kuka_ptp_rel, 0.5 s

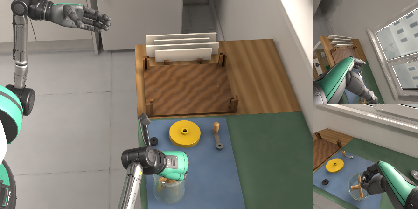R joints 102 17 -90 93 63 -63 91, 547 127 177, -9 42 -90, 100 2 -10, 1, tips 16 39 124, 24 59 125, 6 50 123, -10 43 56, -22 42 51. L joints 9 42 77 124 86 -95 92, 351 485 415, 74 -68 -5, -61 -69 39, 96, tips 15 12 123, 21 -106 124, 4 -106 125, -13 -107 122, -28 -104 102. Torso joints 193. Base. Camera 469 -512 1146, 4 67 -74, 100 -7 -1

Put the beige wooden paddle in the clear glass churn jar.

R: PTP_REL {A1 -2.55, A2 -0.08, A3 -1.36, A4 -0.02, A5 -3.10, A6 1.71, A7 1.17}
R: GRIP(0.0)
